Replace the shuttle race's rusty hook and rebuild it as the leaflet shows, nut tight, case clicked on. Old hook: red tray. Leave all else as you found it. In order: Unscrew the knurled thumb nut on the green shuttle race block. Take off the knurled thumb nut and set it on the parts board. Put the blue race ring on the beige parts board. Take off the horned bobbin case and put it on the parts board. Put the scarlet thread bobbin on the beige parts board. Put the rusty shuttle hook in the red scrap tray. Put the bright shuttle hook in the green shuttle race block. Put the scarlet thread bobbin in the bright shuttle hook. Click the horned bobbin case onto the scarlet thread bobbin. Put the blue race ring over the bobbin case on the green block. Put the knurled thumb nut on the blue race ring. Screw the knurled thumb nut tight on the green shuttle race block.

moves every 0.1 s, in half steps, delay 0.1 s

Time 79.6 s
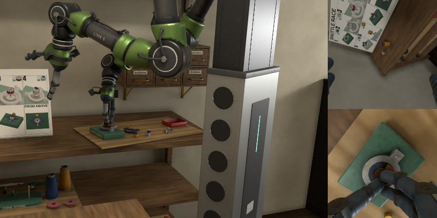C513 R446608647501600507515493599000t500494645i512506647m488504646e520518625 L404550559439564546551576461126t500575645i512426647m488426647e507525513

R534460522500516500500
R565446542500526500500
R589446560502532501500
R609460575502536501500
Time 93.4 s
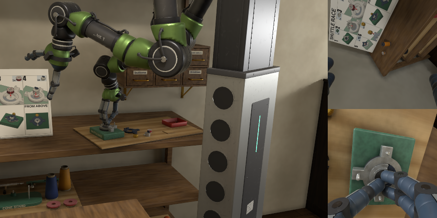C513 R446610649488598484439480424000t500495645i512507647m488505646e518518620 L404550559439564546551576461126t500575645i512426647m488426647e507525513

R496502494514500482500
R494502493511498485500
R495502496507494490500
R497502497
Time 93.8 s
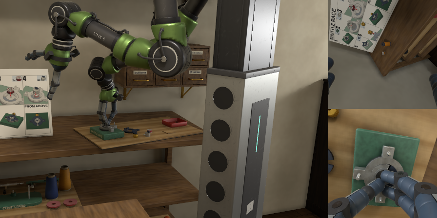C513 R445610648497600491438491422000t500495645i512507647m488505646e511515619 L404550559439564546551576461126t500575645i512426647m488426647e507525513

hold
hold
hold
hold
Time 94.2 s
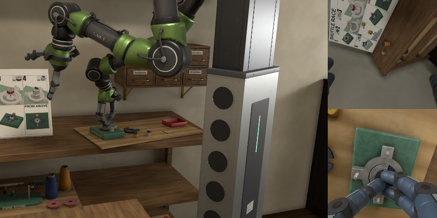C513 R445611648500600492439494421000t500495645i512507647m488505646e508513619 L404550559439564546551576461126t500575645i512426647m488426647e507525513

hold
R503496499t500500499i500498499m500501500
R503494499t500495500i500502499m500504500
R503490499t500493500i500505499m500506500
